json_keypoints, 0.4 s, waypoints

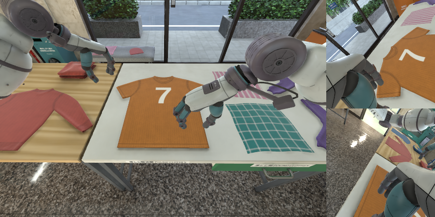R 488 -105 932, 1 0 -100, 6 100 1, 52, tips 22 21 154, 30 94 155, 6 94 154. L 713 259 974, -1 0 -100, -82 57 1, 53, tips 22 -20 153, 30 -93 155, 6 -94 154. Base. Head 0 48. Camera 244 0 1276, 67 0 -74, 0 -100 0
{"right": {"points": [486.4, -105.4, 1052.5, 485.5, -141.0, 932.3, 489.5, -68.6, 932.7], "thumb": [21.6, 21.0, 153.5], "index": [29.6, 94.1, 154.9], "middle": [6.0, 93.8, 154.5]}, "left": {"points": [713.9, 258.6, 1093.8, 682.8, 279.6, 974.1, 743.0, 238.0, 973.6], "thumb": [21.8, -20.2, 153.3], "index": [29.6, -93.5, 154.9], "middle": [6.0, -94.2, 154.5]}, "base": [0.0, 0.0, 0.000], "head": [0.003, 0.838]}

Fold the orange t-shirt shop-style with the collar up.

{"right": {"points": [486.6, -103.8, 1023.0, 486.3, -138.3, 902.8, 488.9, -68.4, 903.1], "thumb": [21.6, 23.1, 153.4], "index": [29.7, 93.1, 154.9], "middle": [5.9, 93.1, 154.5]}, "left": {"points": [788.1, 113.5, 1075.4, 769.4, 143.9, 955.5, 807.2, 83.8, 955.4], "thumb": [20.9, -22.9, 152.8], "index": [29.6, -93.2, 154.2], "middle": [6.0, -93.2, 154.5]}}
